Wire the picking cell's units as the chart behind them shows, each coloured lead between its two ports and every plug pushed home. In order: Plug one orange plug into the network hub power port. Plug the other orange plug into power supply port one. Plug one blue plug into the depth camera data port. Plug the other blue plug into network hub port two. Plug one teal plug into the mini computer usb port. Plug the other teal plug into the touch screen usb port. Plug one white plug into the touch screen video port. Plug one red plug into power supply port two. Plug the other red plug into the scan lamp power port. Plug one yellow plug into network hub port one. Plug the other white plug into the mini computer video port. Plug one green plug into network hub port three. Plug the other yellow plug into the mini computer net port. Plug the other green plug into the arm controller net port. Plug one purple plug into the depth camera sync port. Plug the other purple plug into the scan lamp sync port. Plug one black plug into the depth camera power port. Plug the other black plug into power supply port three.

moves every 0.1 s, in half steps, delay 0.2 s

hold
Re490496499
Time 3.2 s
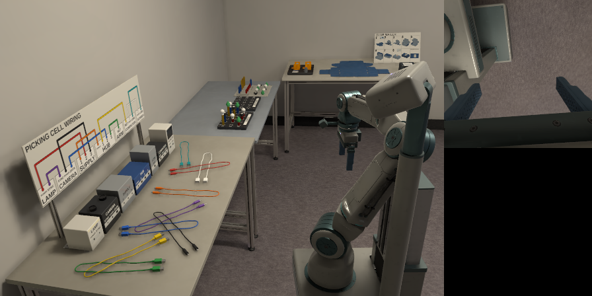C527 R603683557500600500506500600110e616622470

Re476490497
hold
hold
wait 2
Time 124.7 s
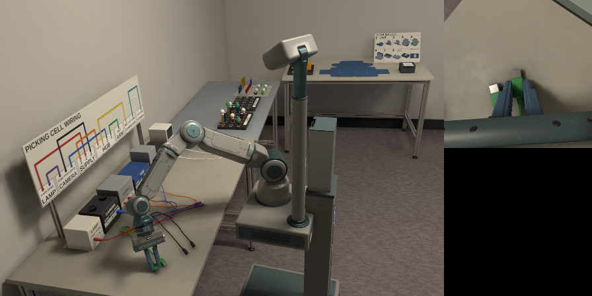C527 R425752507521589460411500454015e458661596

R525446469
R537448458
R548456452500506500500
R554458451500512500500
R556456458500516500500
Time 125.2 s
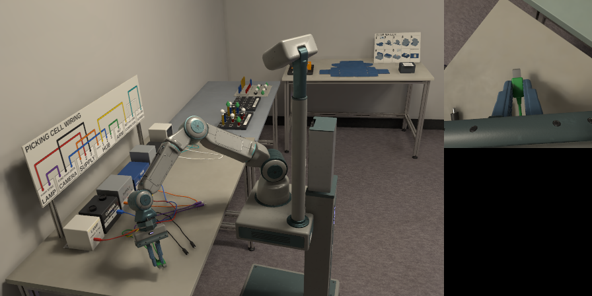C527 R432741500521589460411500454015e462655593

R556450467499518501500
R555444480499518501500
R553438491500518500500
R550436501500518497500
R546434509499516499500
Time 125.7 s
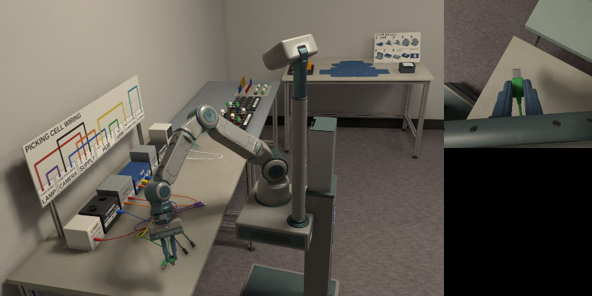C527 R448726491513589457405500470015e477639589

R538442512500512500500
R529456512500508500500
R516476506501504499500
hold
hold
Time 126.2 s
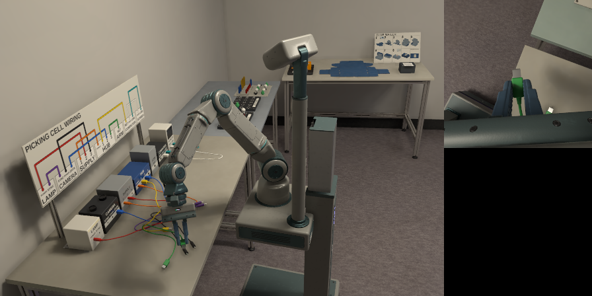C527 R457713493509589456402500480015e489629592

hold
hold
hold
hold
hold
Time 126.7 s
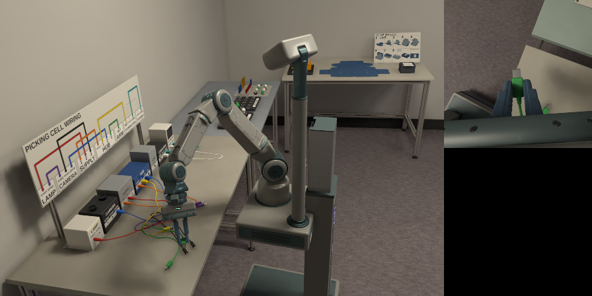C527 R457713493509589456402500480015e488629592

hold
R501498525500506500500
R503498556500512500500
R505494590500520500500
R506494610500526500500
R506496623500530500500
R505496627500534500500
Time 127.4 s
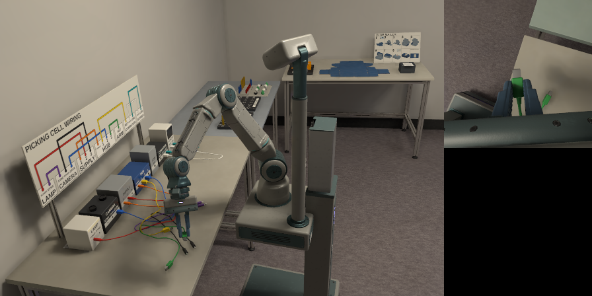C527 R457713507504589455400500491014e500621602

R501498629501536499500
R499500628501538499500
R496504628500540500500
R492504629500542500500
R486506630500544500500
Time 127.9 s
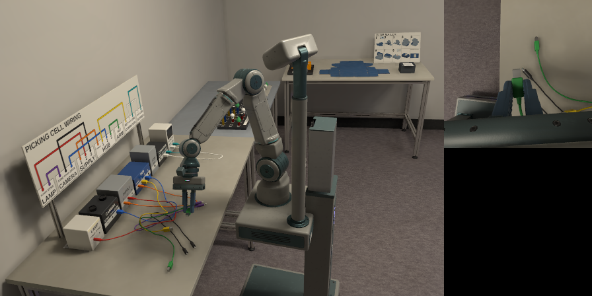C527 R457712537491589456402500520014e524613607

R482506629500544500500
R478510630501546499500
R475512630501546499500
R472516631500548500500
R468518629500548500500
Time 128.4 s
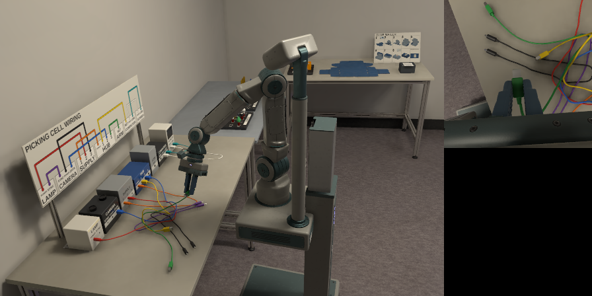C527 R453715575472589464421500561014e541612594

R464520628500548500500
R461522628501548499500
R459524627501546499500
R456524624501546501500
R455526626501546501500
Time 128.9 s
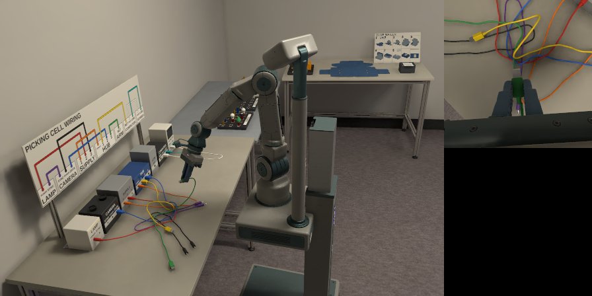C527 R445719605461589477450501587014e535612603

R455526626501544501500
R454528625501542501500
R452528623503540500500
R443534615501538499500
R429542600500536500500
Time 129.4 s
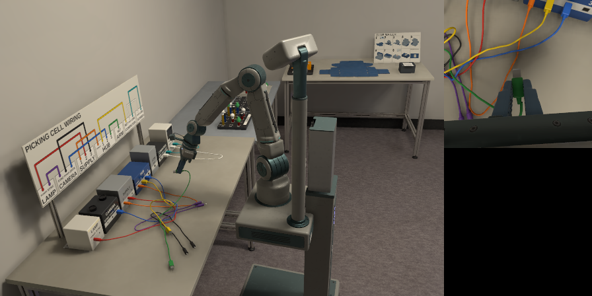C527 R432727641455589496492501600014e520616626

R412552577501532501500
R401558554503528500500
R402554536503520500500
R409544524501510501500
R436526515501504501500
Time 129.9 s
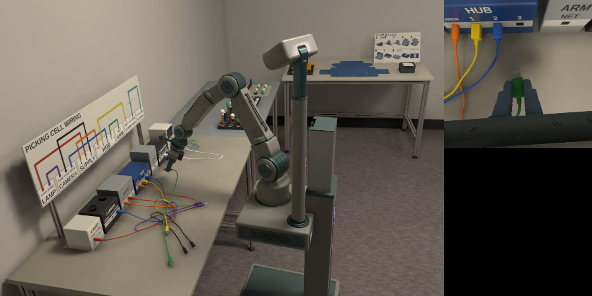C527 R415738662456589508519501598014e501625634

R459512507
R479504500
hold
R497500500
hold
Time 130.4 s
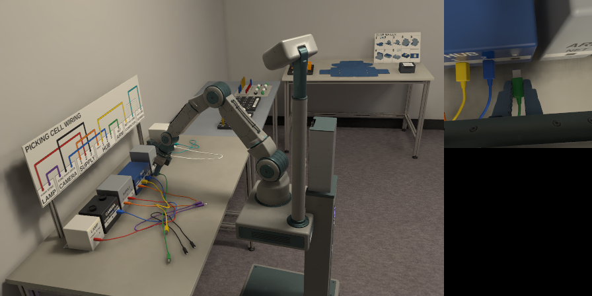C527 R400744666456589511524500597014e488634635

hold
hold
hold
hold
hold
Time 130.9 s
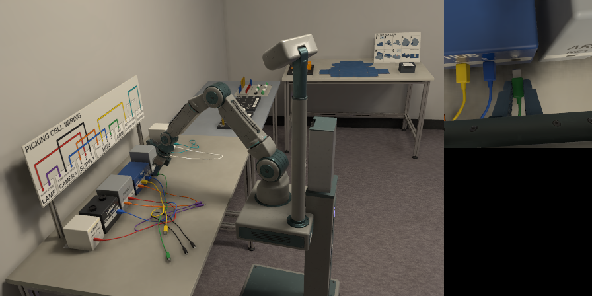C527 R400744666456589511524500597014e487634635

hold
hold
hold
hold
hold
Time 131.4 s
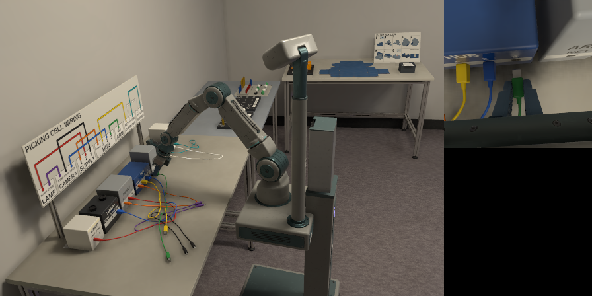C527 R400744666456589511524500597014e487634635

R493500502501500499500
R486498504
R483498504501500499500
R489500503
R492500503
R492500503
